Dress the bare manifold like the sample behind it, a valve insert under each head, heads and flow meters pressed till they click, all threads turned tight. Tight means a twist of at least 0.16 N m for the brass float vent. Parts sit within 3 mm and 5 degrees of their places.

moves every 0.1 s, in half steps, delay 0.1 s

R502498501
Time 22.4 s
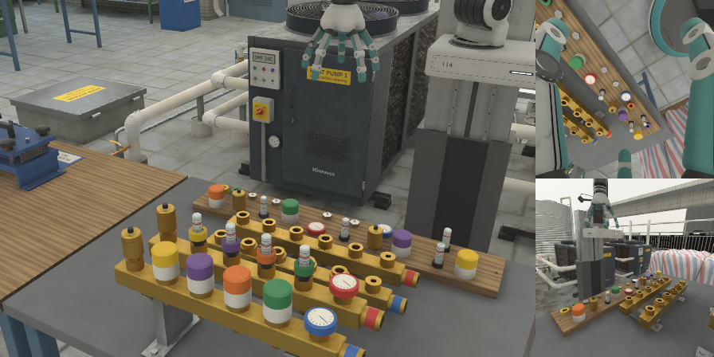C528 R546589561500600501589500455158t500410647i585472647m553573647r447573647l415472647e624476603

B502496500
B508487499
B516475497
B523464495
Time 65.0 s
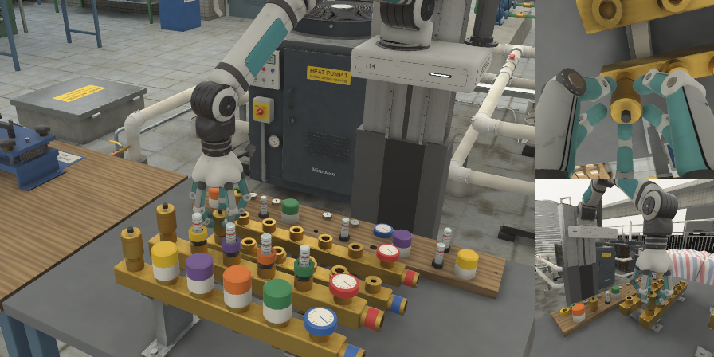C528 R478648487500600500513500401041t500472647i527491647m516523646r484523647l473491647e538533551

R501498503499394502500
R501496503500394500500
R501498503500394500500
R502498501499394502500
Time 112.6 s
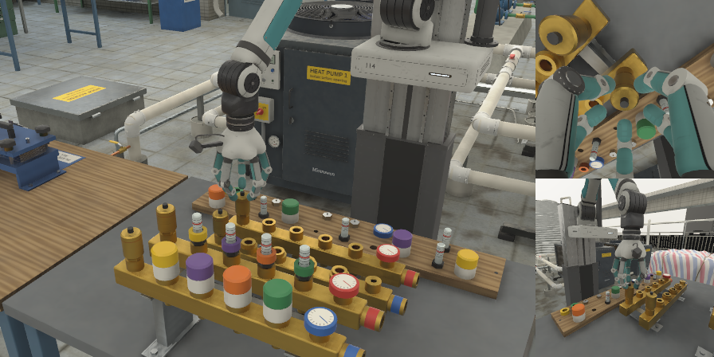C528 R489641506500600500552500585043t500471646i528490647m517524646r482524646l471492647e543511561

R502498501500400500500
R501500503500394500500
R501498503500394500500
R501498503500394500500
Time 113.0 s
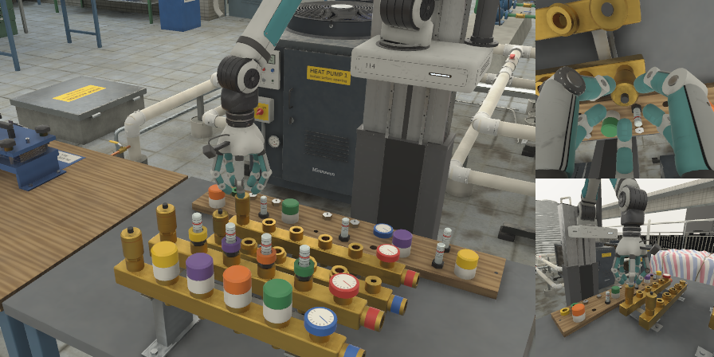C528 R489641506500600500483500598043t500471646i528490647m517524646r482524646l472491647e543511561

R501498503500394500500
R501498503499394502500
R502498501499394502500
R502498501500394500500
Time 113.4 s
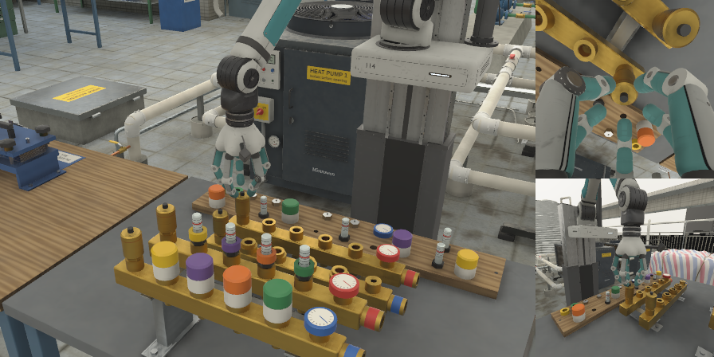C528 R489641506500600500418500557043t500471646i528490647m517524646r482524646l472491647e544510561

R502498501500394500500
R501500503500394500500
R501498503502394501500
R501498503502394501500
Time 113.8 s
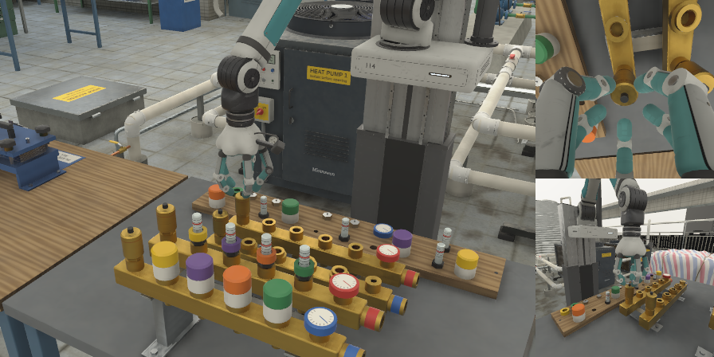C528 R489641506500600500402500481043t500471646i528490647m517524646r482524646l472491647e544511561

R502498501500394500500
R501498503500394500500
R501496503500398500500
R503486507500426500500
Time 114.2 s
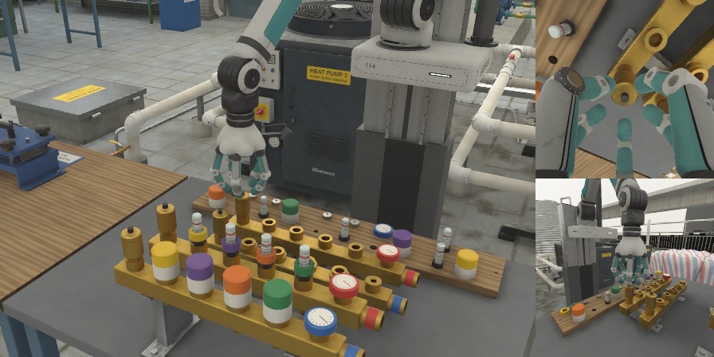C528 R489641506500600500444500417043t500471646i528490647m517524646r482524646l472491647e544511561

R507476515500460500500
R516480533500472500500
R526492550500468500500
R530504562500466500500
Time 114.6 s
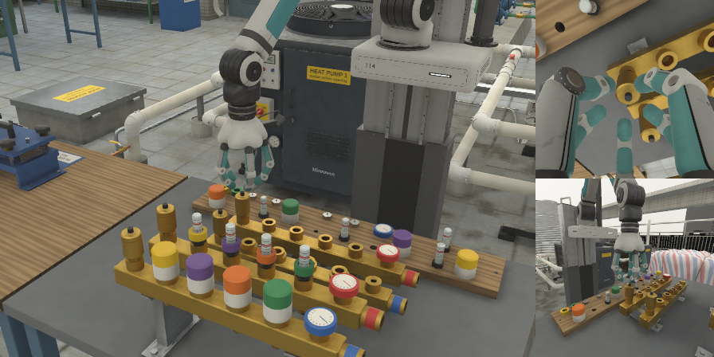C528 R491638511500600500476500403043t500471646i528490647m517524646r482524646l472491647e546505564

R534514567500466500500
R534522570500466500500
R534524567500466500500
R532526566500464500500
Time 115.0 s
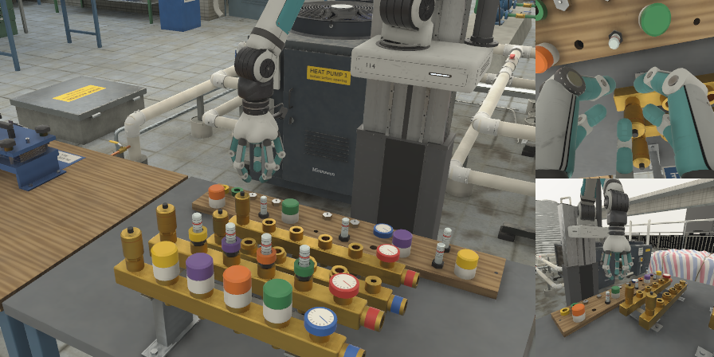C528 R498641525500600500502500400043t500471646i528490647m517524646r482524646l472491647e547500570

R532530566500464500500
R532532563502466501500
R531532561502466501500
R527532553500464500500
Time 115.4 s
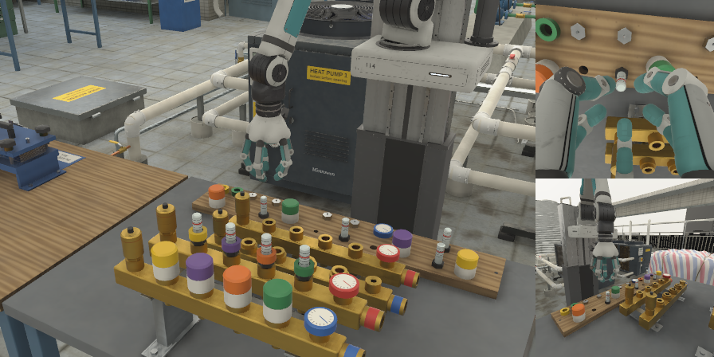C528 R505648539499600500528500404043t500471646i528490647m517524646r482524646l472491647e546498573

R522532545500466500500
R516528533501472498500
R511522520501478498500
R505514511500488500500
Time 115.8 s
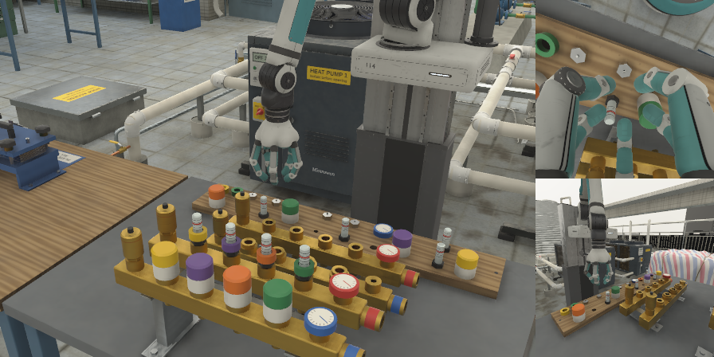C528 R509655547500600500549500413043t500471646i528490647m517524646r482524646l472491647e544500573

hold
hold
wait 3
R500498500
hold
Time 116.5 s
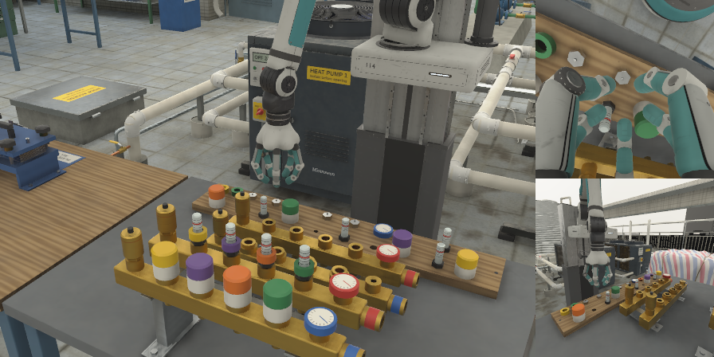C528 R509656548500600500552500415043t500471646i528490647m517524646r482524646l472491647e543500573

hold
hold
R499518502t500503500i497501500m499498500r502498500l503500500
R495540504t500502499i497501499l503500499
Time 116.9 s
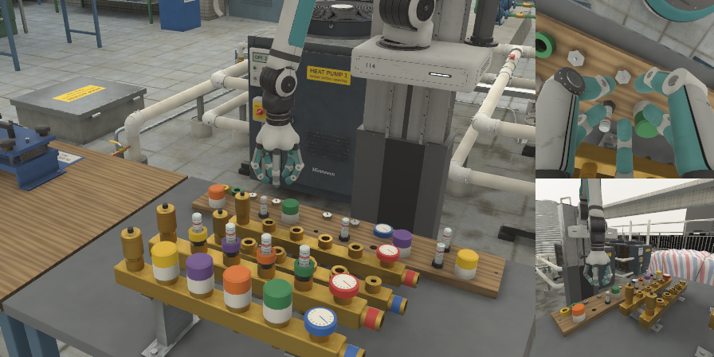C528 R509658547500600500552500415042t500471646i528491647m517523646r483524646l472491647e542502573

R497548505t500508496i488504495m493490495r507490495l512503495
R501546503t500502500i498501500m499499500r501499500l502501500
R502544501t500502500i496502499m497497499r503496499l504501499
R502542501t500508497i489504495m493491495r507490495l511504495
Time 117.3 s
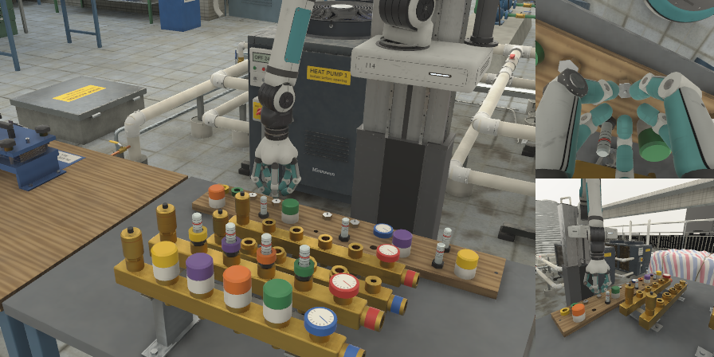C528 R509668548500600500552500415032t500476645i522493645m514519645r486519645l478493645e537510569

R501532503t500499501i502499501m501502501r499502501l498499501
R501520503t500504499i494502498m497495498r503496498l505502498
R501508503t500494503i508497504m505506504r495507504l492498504
hold
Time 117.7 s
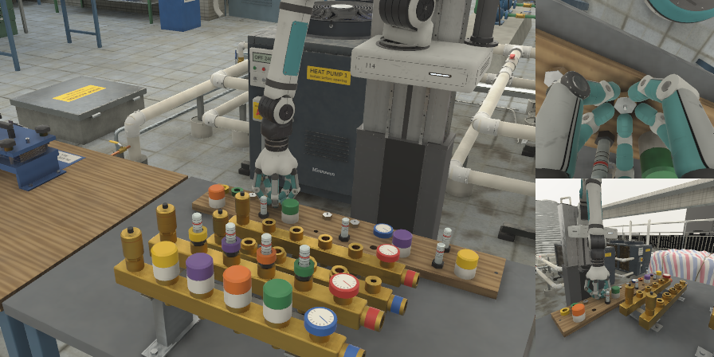C528 R509673548500600500552500415024t500479645i518494644m511516644r489516644l481494644e535514568

Ri507498503l494498503
Ri503499501
R502500501t500500501i500500501m500500501r500499501l501500501
Rt500504500i496501500m498497500r502497500l504501500
Rm497497500r503496500
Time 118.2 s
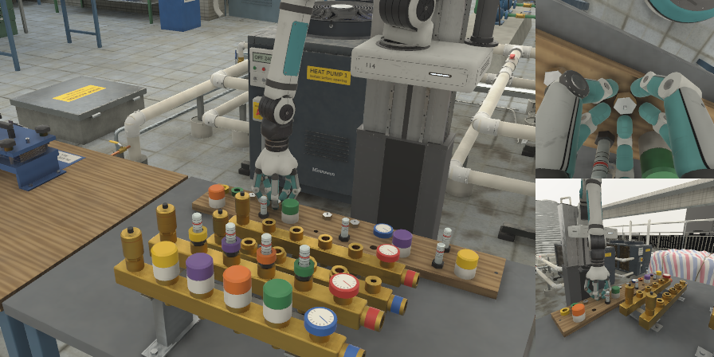C528 R509673548500600500552500415032t500476647i523492647m514519647r486519647l477493647e535514568

Rt500505500i495502500m497496500r503496500l505502500
Rt500504500i496502500m497496500r503496500l505501500
Rt500504500i496502500m497496500r503496500l504501500
Rt500505500i495502500m497496500r503496500l505502500
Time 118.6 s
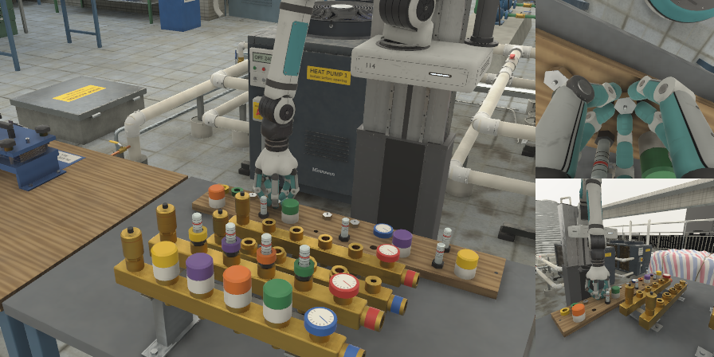C528 R509673548500600500552500415022t500481647i518494647m511515647r489515647l482494647e535514568

Rt500501499i498500499m499499499r501499499l502501499
Rt500504497i494502496m496495496r504495496l506502496
Rt500505496i492502495m495493495r505493495l508502495
R502498501i493502496
R502482501t500505498m496494497r504494497
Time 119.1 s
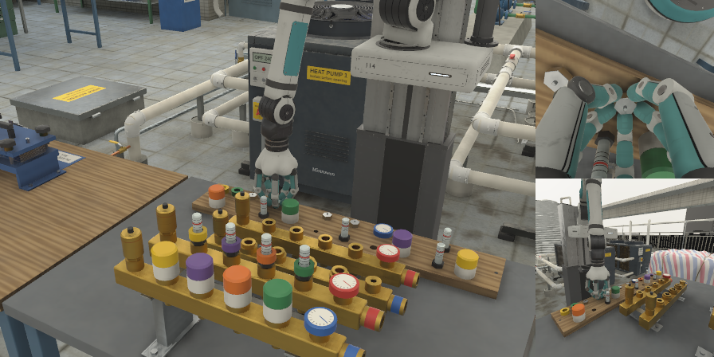C528 R509673548500600500552500415019t500482646i517495646m510514646r490514646l483495646e535514568

R502460501
R500436500
R497418493
R496410478
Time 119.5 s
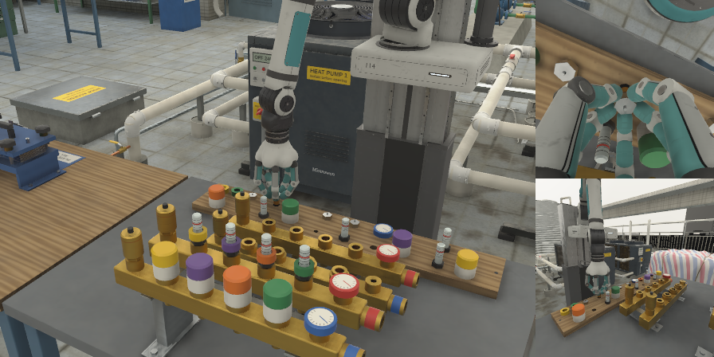C528 R508663547500600500552500415019t500482646i517495646m510514646r490514646l483495646e541504571

R493410461
R488420440
R483434427
R482450417
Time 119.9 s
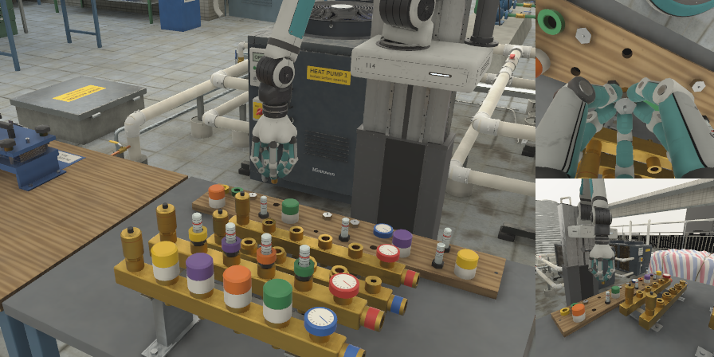C528 R506645537500600500552500415019t500482646i517495646m510514646r490514646l483495646e549497572

R481464409
R479478405
R478488402
R478498402
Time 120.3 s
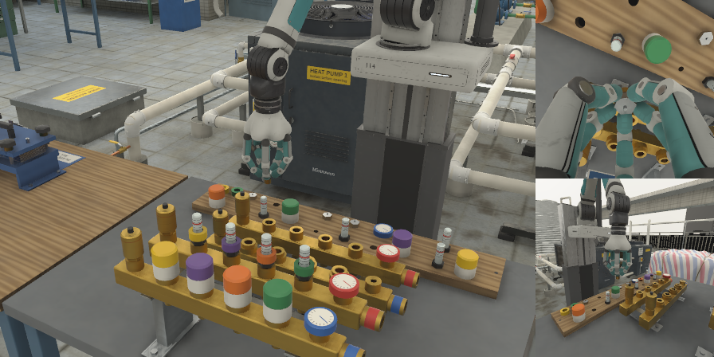C528 R502639517500600500552500415019t500482646i517495646m510514646r490514646l483495646e550502565

R477504404
R477512404
R479518405
R480524413
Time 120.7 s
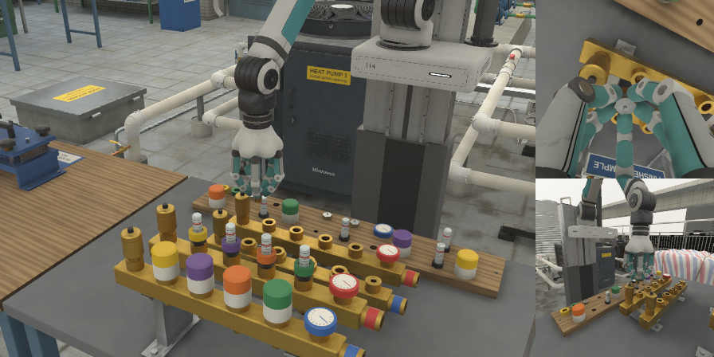C528 R497641495500600501552501415019t500482646i517495646m510514646r490514646l483495646e547515554

R482526421
R487526442
R491524464
R496512485
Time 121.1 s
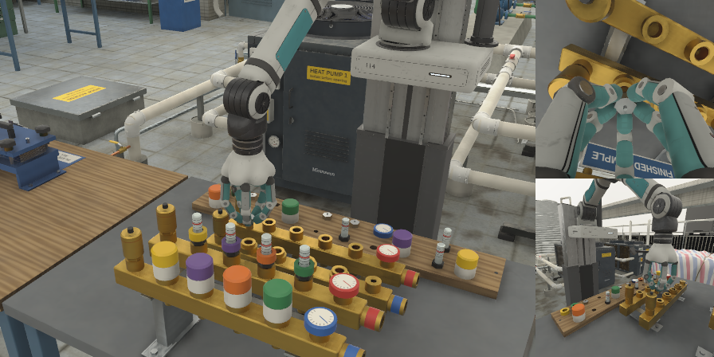C528 R493647480500600501552501415019t500482646i517495646m510514646r490514646l483495646e545528547

R499502497
hold
hold
hold
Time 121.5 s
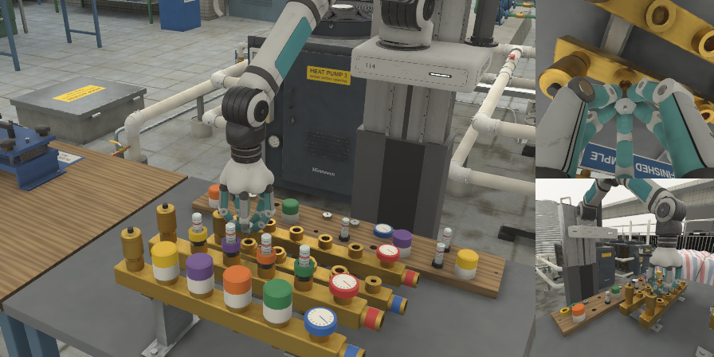C528 R493648478500600500552500415019t500482646i517495646m510514646r490514646l483495646e545529547

R499508504t500507497i490502496m495492495r506492495l510502496
R499516504t500514492i481505489m489484488r512484488l519505489
R499518504t500521487i472508480m483476479r517476479l528509480
R501516503t500522486i471508479m483476479r518476479l529509479
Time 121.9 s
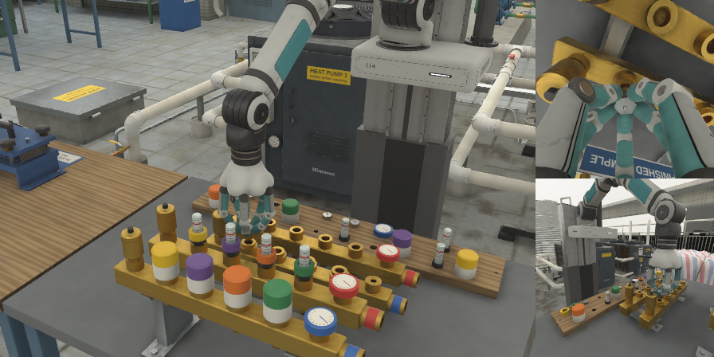C528 R493650478500600500552500415017t500482646i516495646m510513645r491513646l484495646e545531546

R501516503i471508479
R501516503t500522486r517477480l528508479
R501518503m483477480r516477480
R501522503
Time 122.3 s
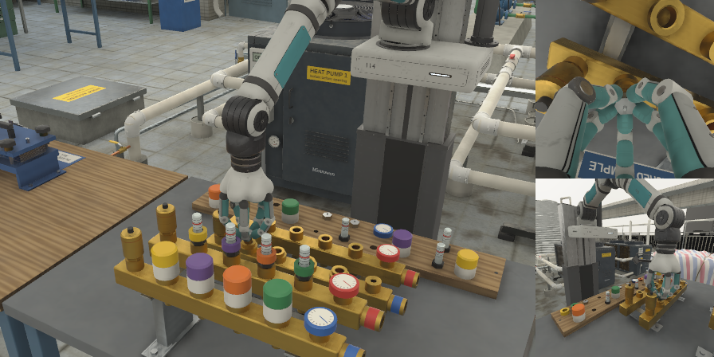C528 R493653478500600500552500415016t500483646i516495646m510512645r491512645l485495646e544533546

R501528503
R502536504
R501538506
R501540506i472509480r517477480l528509479
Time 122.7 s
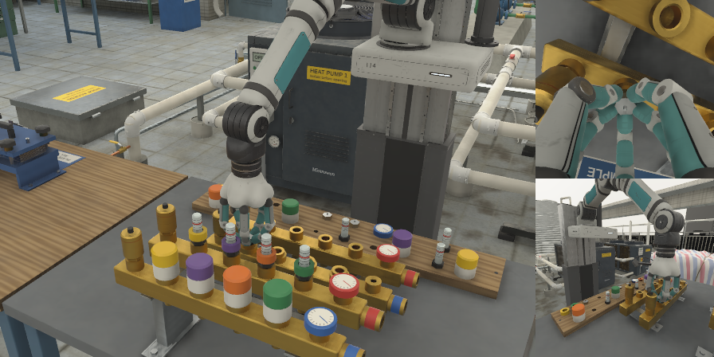C528 R493656478500600500552500415016t500483646i516495645m510513645r491512645l485495645e544535545

R501542506
hold
R501542506
hold
R501532506
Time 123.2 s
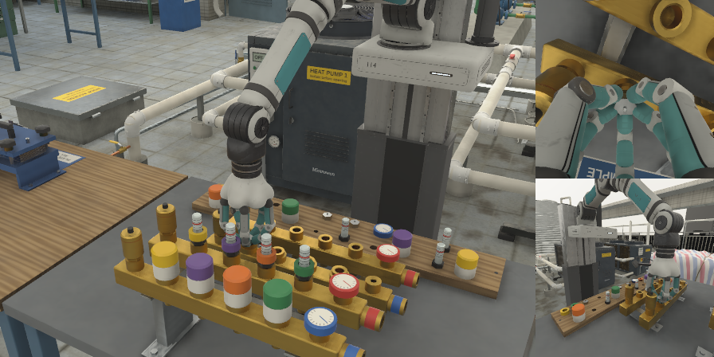C528 R493656478499600499552500415016t500483646i516495644m510512645r491512645l485495645e544536545

R501522506
R501512506
R499504504
R499502504
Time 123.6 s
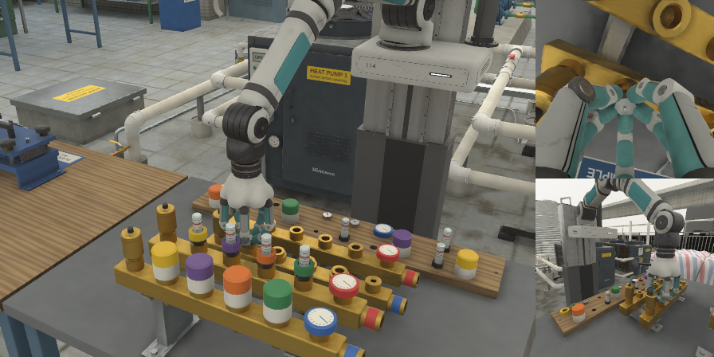C528 R493656478500600500552500415016t500483646i516495645m510513645r491512645l485495645e544535545

hold
hold
R501496503
hold
hold
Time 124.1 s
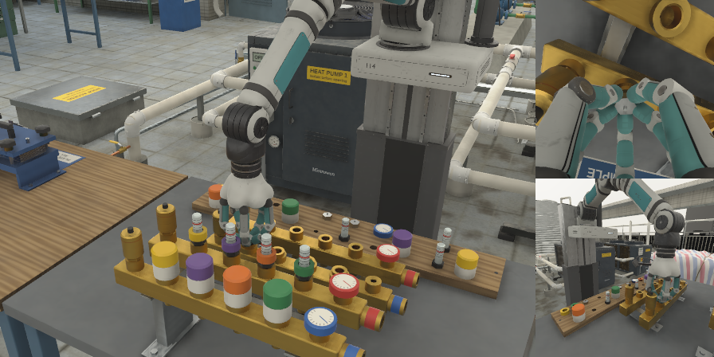C528 R493656478500600500552500415016t500483646i516495645m510513645r491513645l485495645e544534545

hold
R501500503t500513493i481506489m489485489r511485489l518506489
R501504503500498500500t500502499i497501499m498497499r502497499l503501499
Rt500499500i501500500m500501500r500501500l499500500
R501504503500500500500
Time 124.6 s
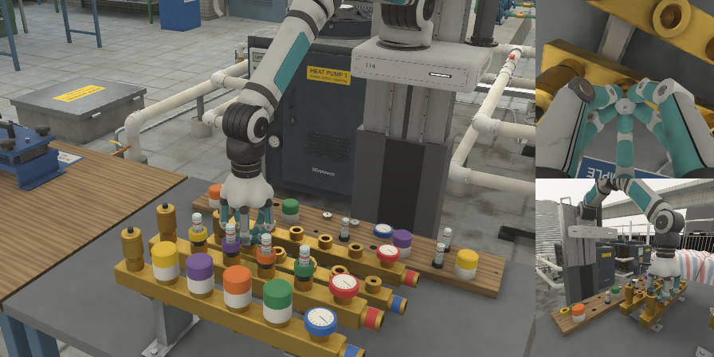C528 R493656478500600500553500415018t500482646i517495646m510513646r491513646l484495646e544535545

Rt500500499i500500499m500500499r500500499l500500499
Rt500499499i500500499m500501499r500500499l500500499
Rt500496499i503499499m502503500r498503499l497499499
R501498506t500494500i506497500m504506501r495506500l493497500
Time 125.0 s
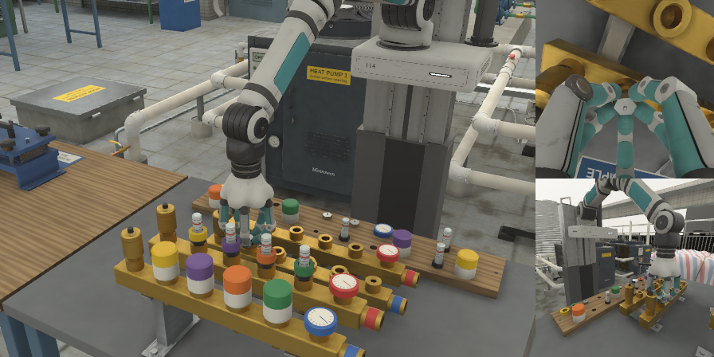C528 R493656478500600500553500415022t500479645i519495645m511514644r490515645l482495645e544535545

R501478506t500495501i507497501m505508502r495507501l492497501
R502450504i504498501m503505501r496504501l495498501
R512426514500504500500m501502501r498502501
R527420531500508500500i500500501
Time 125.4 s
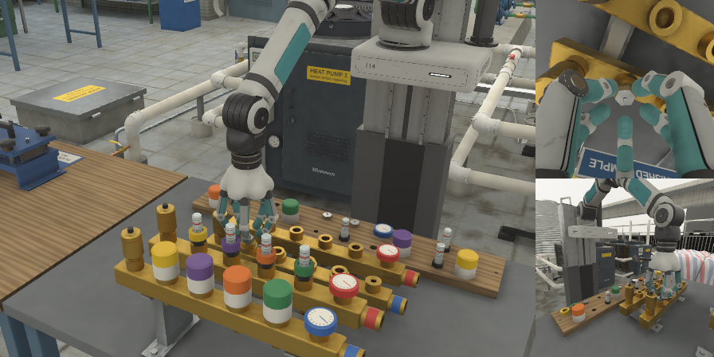C528 R494647479500600500552500414035t500474646i525492646m515521646r485520646l476492646e546527547

R545432551500512500500r500500501
R559454566500514500500
R567478576501516498500
R569496580501516498500
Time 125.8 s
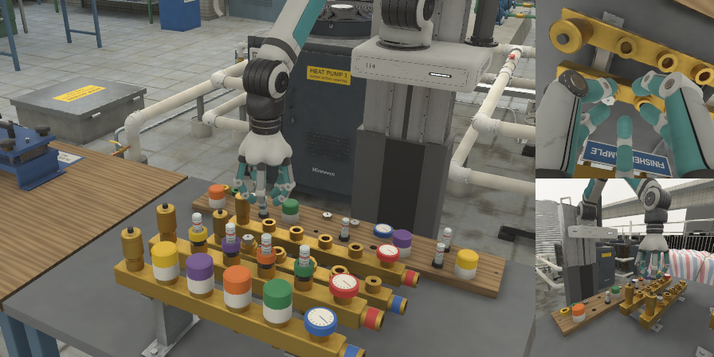C528 R506637492499600500543500410035t500474647i525492647m515521646r485521647l476492646e553508555

R569510580501516498500
R568516577501516498500
R568524577500516500500
R567530576500514500500
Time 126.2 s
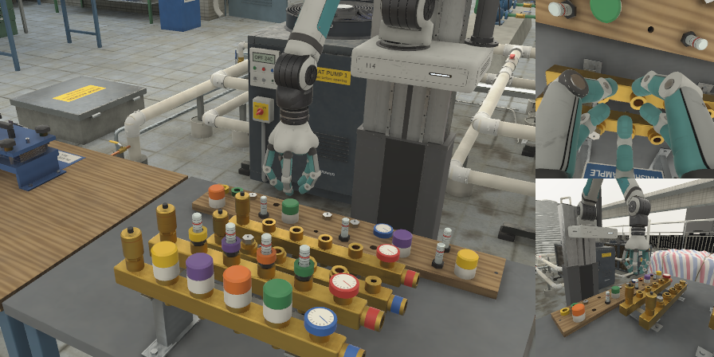C528 R521641509499600500531500405035t500474647i525492647m515521646r485521647l476492646e558498561

R565536574501514498500
R563538573501516498500
R558542567500516500500
R553542561500516500500
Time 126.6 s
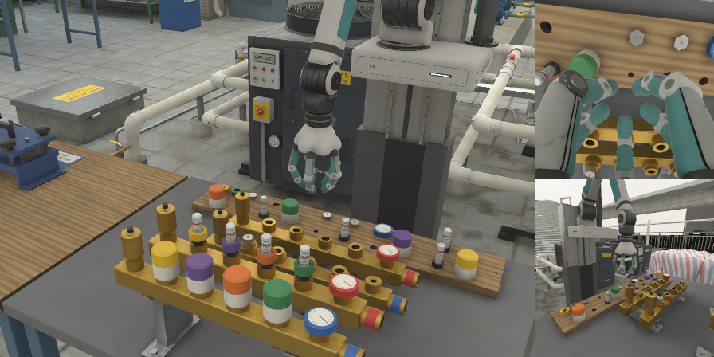C528 R534649524499600500520500402035t500474647i525492647m515521646r485520647l476492646e561496563

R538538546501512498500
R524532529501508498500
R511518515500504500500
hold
